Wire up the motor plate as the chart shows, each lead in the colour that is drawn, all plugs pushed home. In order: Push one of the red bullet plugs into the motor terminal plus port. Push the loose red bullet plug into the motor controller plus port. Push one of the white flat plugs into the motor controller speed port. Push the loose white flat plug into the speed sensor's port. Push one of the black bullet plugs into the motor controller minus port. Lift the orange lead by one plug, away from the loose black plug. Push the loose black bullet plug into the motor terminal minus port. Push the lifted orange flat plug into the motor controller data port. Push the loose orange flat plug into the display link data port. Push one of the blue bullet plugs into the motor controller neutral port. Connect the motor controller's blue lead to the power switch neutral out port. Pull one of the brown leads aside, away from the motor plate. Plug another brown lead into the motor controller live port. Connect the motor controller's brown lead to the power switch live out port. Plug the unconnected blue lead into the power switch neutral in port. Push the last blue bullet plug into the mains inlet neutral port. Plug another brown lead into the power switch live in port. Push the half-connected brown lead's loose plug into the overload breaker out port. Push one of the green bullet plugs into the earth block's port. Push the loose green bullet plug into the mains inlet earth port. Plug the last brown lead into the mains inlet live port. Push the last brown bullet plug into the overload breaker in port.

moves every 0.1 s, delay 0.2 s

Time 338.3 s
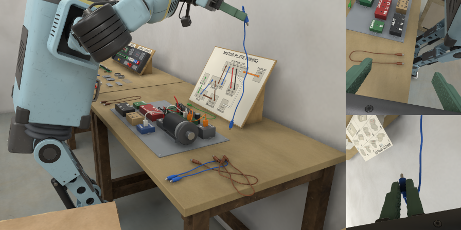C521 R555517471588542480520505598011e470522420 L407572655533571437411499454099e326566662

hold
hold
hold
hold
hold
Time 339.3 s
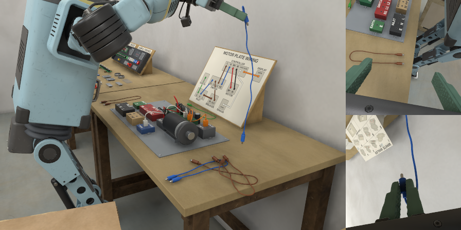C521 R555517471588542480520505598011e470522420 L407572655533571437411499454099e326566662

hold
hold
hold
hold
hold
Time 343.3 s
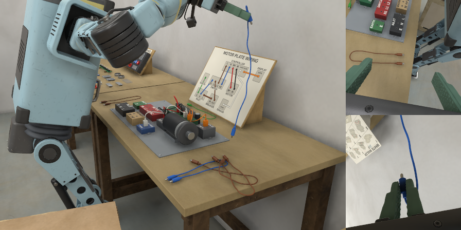C521 R560517480591539486517495598011e478526423 L408572655533571437411499454099e326566662

R520504540509496494500
R522509545510496494500
R521513545511496494500
R518519541510497495500
R515526536509498497500
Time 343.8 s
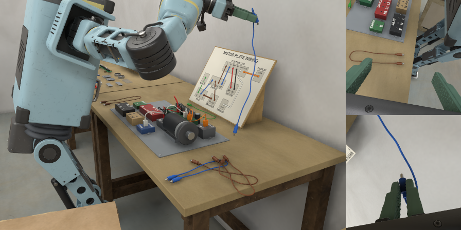C521 R570520501595530499509477597011e494535433 L408572655532571437411499454099e326566662

R510529534509499499500
R504531533508500500500
R499530533507500501500
R495528531507500502500e512512520
R491530529507501504500e512495515
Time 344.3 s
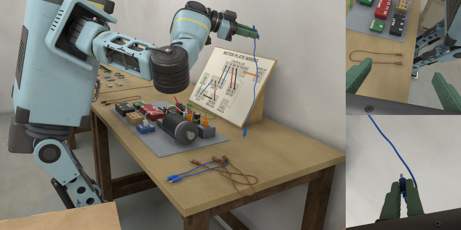C521 R575535520596527505506461592011e505548446 L407572655532571437411499454099e326566662

R486534527506502505500e512484513
R481536526505503507500e512488516
R476538526504503509500e512501523
R470536528503503510500e513510530
R464533531502503510500e516506536
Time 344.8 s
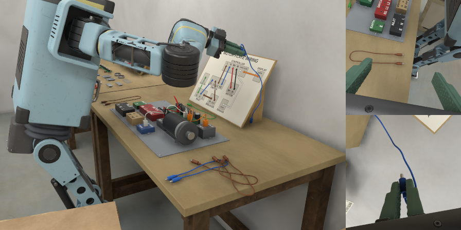C521 R568553536593535505513452586011e511547456 L407572655533571437411500454099e326566662

R460528534501503511500e518493541
R458524535501504512500e518484546
R457523535500504512500e516479552
R457524535497504513500e513478556
R458523535496504512500e508477560
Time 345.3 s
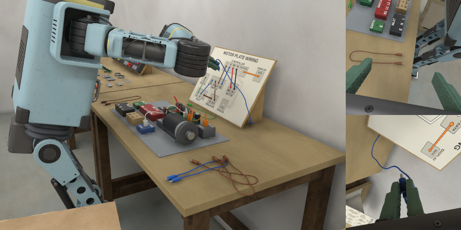C521 R547569554585553501528453583011e520546476 L407572655533571437411500454099e326566662

R459523536495504512500e502476563
R460526534493504512500e497479562
R462529532492504511500e491483561
R467534527491504509500e487488557
R472536522491504508500e484491551
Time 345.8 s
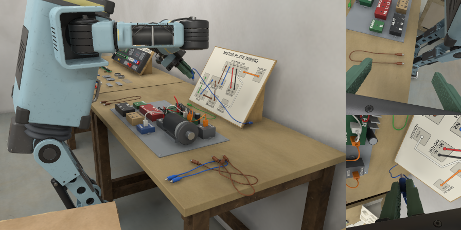C521 R524583573571569488543470585011e523534509 L407572655532571437411499454099e326566662

R476535519492503507500e482494545
R479532518493502506500e481496540
R481528516494502505500e481498535
R484524514494501504500e483505529
R489523510494501503500e486514521
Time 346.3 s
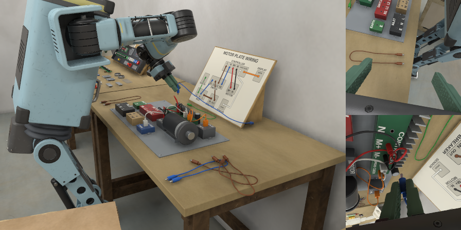C521 R510602584561574472552490585011e514529537 L407572655532571437411499454099e326566662

R494526505494501503500e490519514
R498524502
R499520500499500501500
R500511500
R500505500500500500500
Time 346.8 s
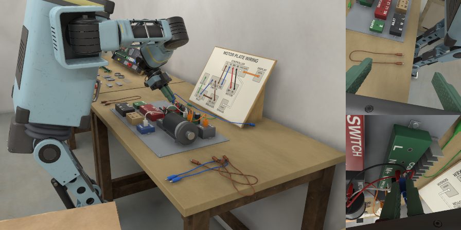C521 R506615588557574464554500584011e507536548 L407572655532571437411499454099e326566662

hold
hold
hold
hold
hold
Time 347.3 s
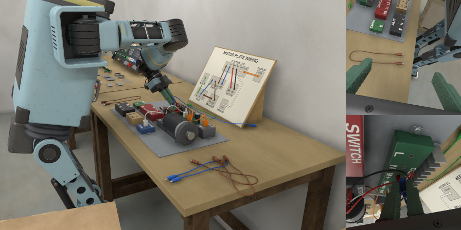C521 R506617588556574464554500584011e506538548 L407572655533571437411499454099e326566662

hold
hold
hold
hold
hold
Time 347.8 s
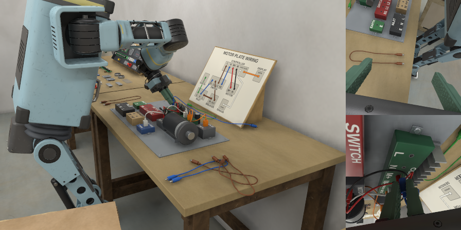C521 R506617588556574464554500584011e506538548 L407572655533571437411499454099e326566662

hold
hold
hold
hold
hold
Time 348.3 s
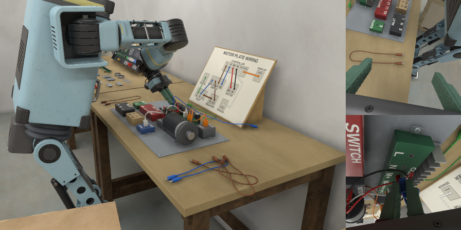C521 R506617588556574464554500584011e506538548 L407572655533571437411499454099e326566662

hold
hold
hold
hold
hold
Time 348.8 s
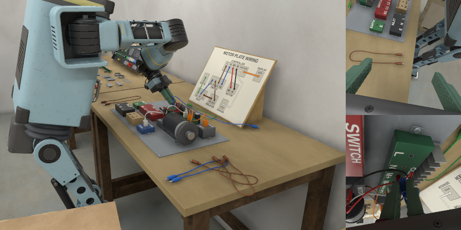C521 R506617588556574464554500584011e506538548 L407572655533571437411499454099e326566662

hold
hold
hold
hold
hold
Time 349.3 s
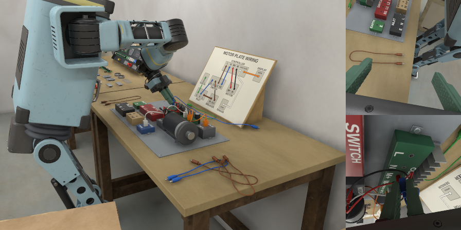C521 R506617588556574464554500584011e506538548 L407572655533571437411499454099e326566662

hold
hold
hold
hold
hold
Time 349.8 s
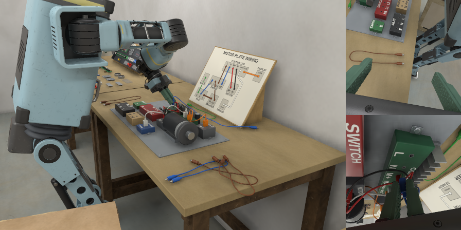C521 R506617588556574464554500584011e506538548 L407572655533571437411499454099e326566662

hold
hold
hold
hold
hold
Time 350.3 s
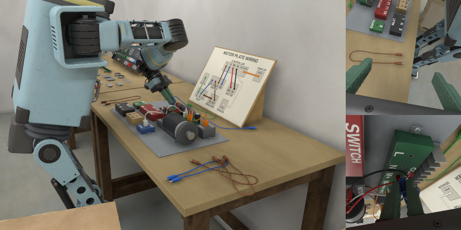C521 R506617588556574464554500584011e506538548 L407572655533571437411499454099e326566662

hold
hold
hold
hold
hold
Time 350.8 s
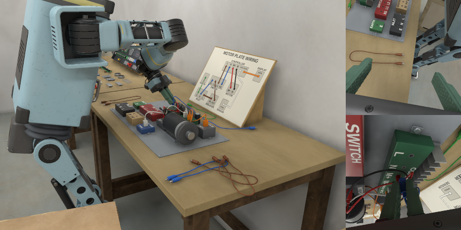C521 R506617588556574464554500584011e506538548 L407572655533571437411499454099e326566662

hold
R503503502
R505506503
R503506502
R501504501
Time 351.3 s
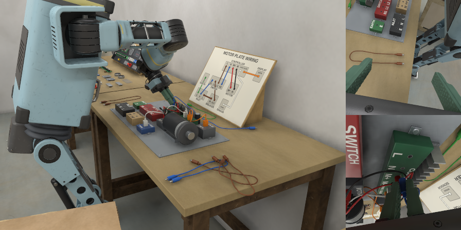C521 R507618588556574464554500584011e506538548 L407572655533571437411500454099e326566662

R500504500
R500504499
R500504500
R500503500
hold
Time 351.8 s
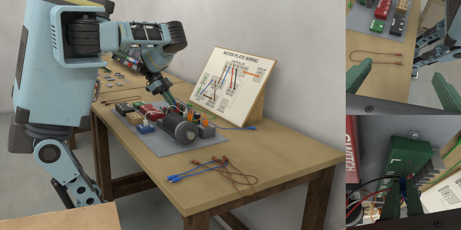C521 R508620589557574464554500584011e506540549 L407572655533571437411499454099e326566662

hold
R500502500
R500504500
R500506500
R500508500
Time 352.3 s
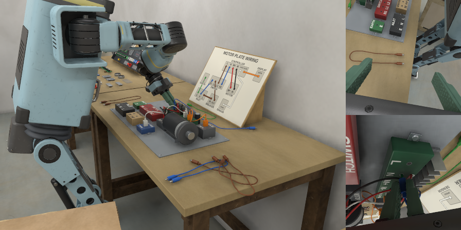C521 R508621589557574464554500584011e506541549 L407572655533571437411499454099e326566662

R500509500
R500510500
R500511499
R500510500
R500513499
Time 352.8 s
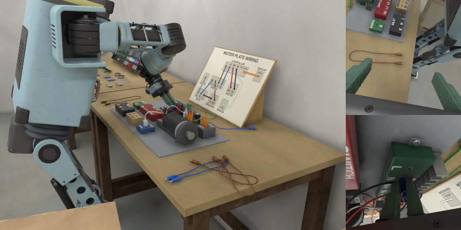C521 R507622589557573463554500584011e505542550 L407572655533571437411499454099e326566662

R500515499
R501501500500500502500
hold
hold
hold
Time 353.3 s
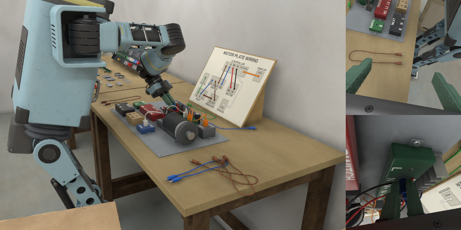C521 R508623589557573463554500584011e504542550 L407572655532571437411499454099e326566661

hold
hold
R500500500501500501511
hold
hold
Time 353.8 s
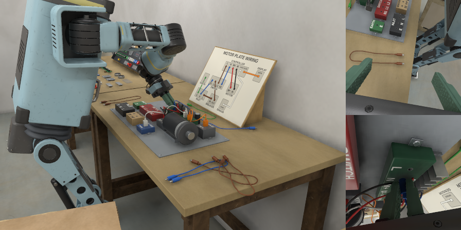C521 R508623589557574463554500584013e505542550 L407572655533571437411500454099e326566662

hold
R498493501
R494478503
R490462506500500500511
R488452508500502501500e499468502
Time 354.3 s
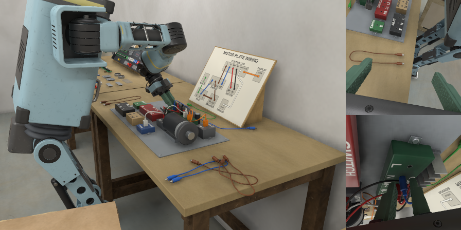C521 R507620589556574464554500584022e505541549 L407572655533571437411499454099e326566662

R499453501503507505500e505461492
R522466487508516510500e521469467
R540480476512523514500
R545490472515526515500
R543495473517527514500
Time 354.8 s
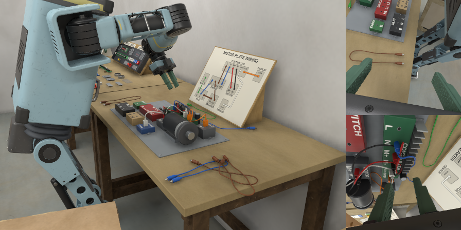C521 R512598586538585463570500571033e513524537 L407572655533571437411500454099e326566661

R539498476518526512500
R537500478519526510500
R536502478520526508500e510515442
R536503478521526506500
R535504478521526503500
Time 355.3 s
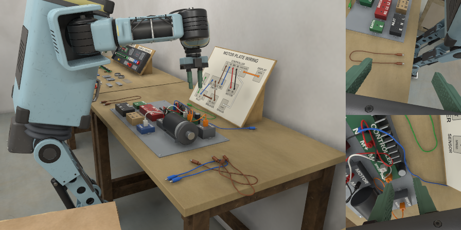C521 R532596574506598483594500533033e522526511 L407572655533571437411500454099e326566661

R535504479521527501500
R534506480521526499500
R535507479522526497500
R535508479521526495500
R536510479520526492500
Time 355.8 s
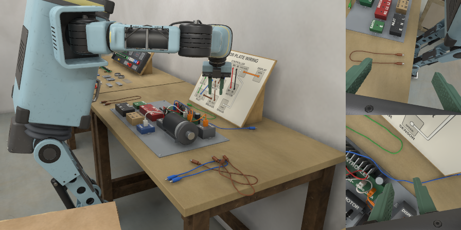C521 R552598563503597522599501483033e522534482 L407572655533571437411500454099e326566661

R537513479520526490500
R537517478518526489500
R537521479516525487500
R535527482514523487500
R527535489512519488500
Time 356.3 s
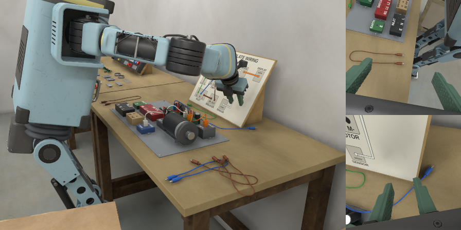C521 R572605551536581546579501438033e515542461 L407572655533571437411500454099e326566661

R519541495508515490500e495533507
R511538501504508494500e498528512
R507528504e500519513
R503516503e501510508
R502512502
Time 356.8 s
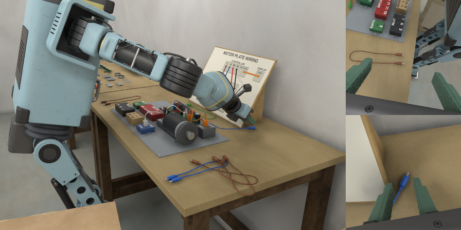C521 R584623546560565546560501420032e512556461 L407572655533571437411500454099e326566661

R502512502
hold
hold
R503514504
R505515505
R502502500500500500500 L503501501
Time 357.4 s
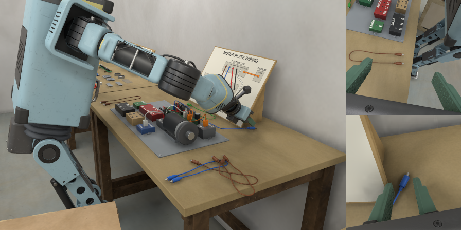C521 R584623546561563548560502420032e511558461 L407572655533571437411500454099e326566662

hold
hold
hold
hold
hold
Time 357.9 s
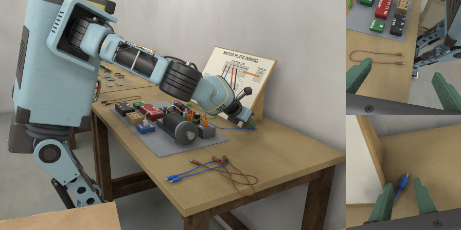C521 R584624547561563548560503420032e511559461 L408572655533571437411499454099e326566661

R499500501500500501468
L500500500
hold
hold
hold
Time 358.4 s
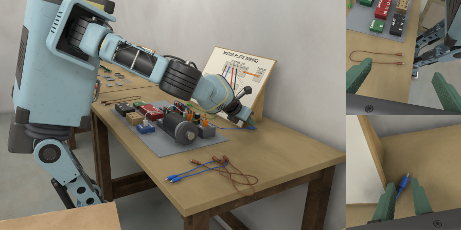C521 R584624547561564548560503420018e511558461 L408572655533571437411500454099e326566661

hold
hold
hold
R492494494499501500518
R483490490498503502500
R477494496494509508500
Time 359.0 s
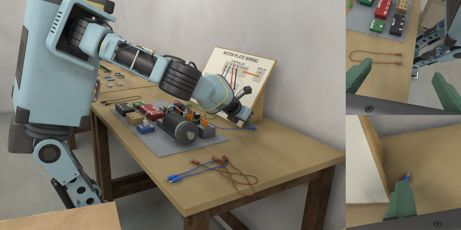C521 R584623546561564547560503420000e511558461 L407572655533571437411499454099e326566661

R474501506490516514500
R475504513489518517500e515497528
R479505514490517516500e515498532
R485508511493512512500e510502527
R490511508496507507500e505504518
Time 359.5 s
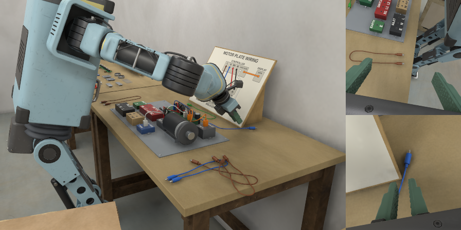C521 R571622548554581524540501408018e513556464 L407572655533571437411499454099e326566661

R495508504498504503500
hold
hold
hold
R500502500500500502497
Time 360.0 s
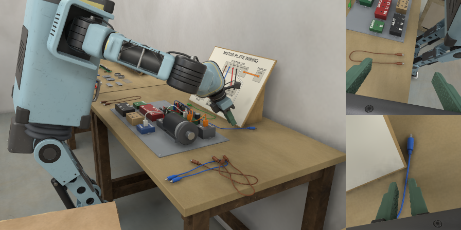C521 R567625550548586514530499405018e516557472 L408572655533571437411499454099e326566661

R501504500499501506497
R502505500498502508500
R501506500498502509500
R501506500498502509500
R501505500498503508500
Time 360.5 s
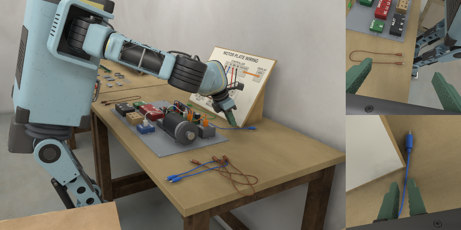C521 R568627550540591512528500404015e517557474 L407572655533571437411499454099e326566661

R501505500498503507500
R501505501499502506500
R500505500
R499505500
R500505500
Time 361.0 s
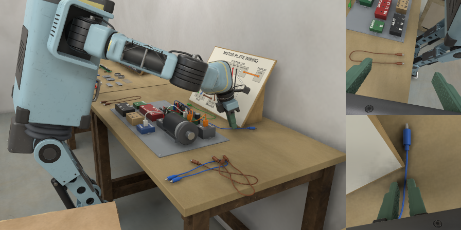C521 R568630550528596508524501403015e518558480 L407572655533571437411499454099e326566661

R500505500
R500500500
hold
hold
hold
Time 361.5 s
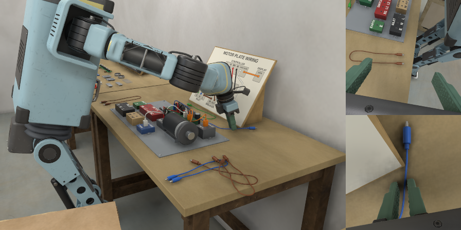C521 R568631551528596508524501403015e518558480 L407572655533571437411499454099e326566661

hold
hold
R500500500500500500485
hold
hold
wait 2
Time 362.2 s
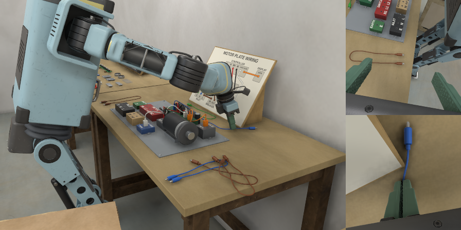C521 R568631551528596508524501403001e518558480 L407572655533571437411500454099e326566661

hold
hold
R499498496
R498496491
R497496486
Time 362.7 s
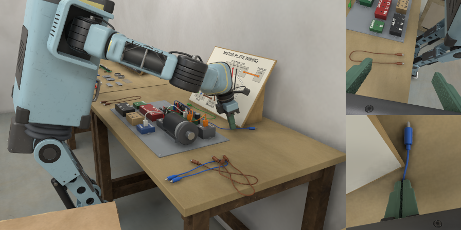C521 R568631550528596508524501403001e518558480 L407572655533571437411499454099e326566661

R496498483
R494499482
R493500482
R493501485
R493502489
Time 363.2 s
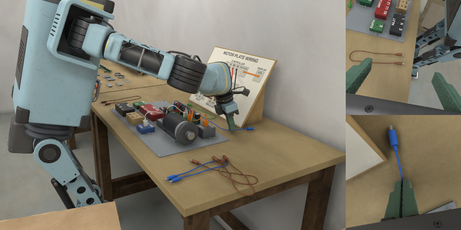C521 R566630542529596508524501403001e516557473 L407572655533571437411499454099e326566661

R495502494
R498503496499500500513
hold
hold
hold
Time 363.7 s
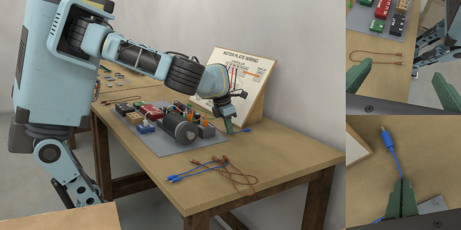C521 R563631538529596507524500403009e515556467 L407572655533571437411499454099e326566661

hold
hold
hold
hold
hold
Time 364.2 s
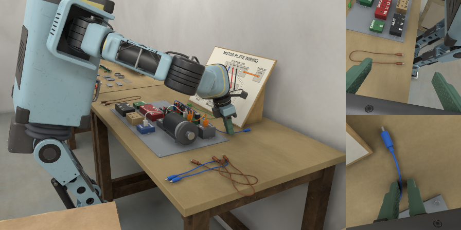C521 R563631538528596507524500403014e515556467 L407572655533571437411499454099e326566661

R500487500501499499519
R501472500502498496500
R505460501504496488500
R510458502506493481500
R521469504507491478500
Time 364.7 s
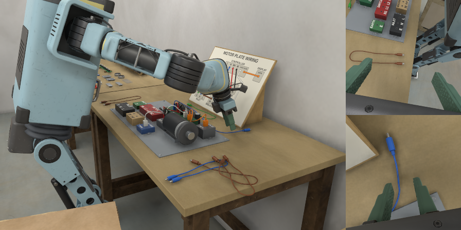C521 R564623538533594510526501404033e514554465 L408572655533571437411499454099e326566661

R531487506508490477500
R527513506507492482500e496510497
R517532505505495489500e498516504
R509534504503498494500e499517508
R505527503
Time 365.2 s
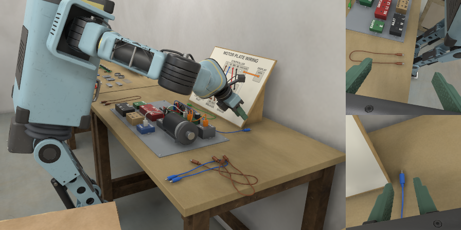C521 R576618540562573529541500409033e511555458 L408572655533571437411499454099e326566661

R503515501
hold
R500501500
hold
hold
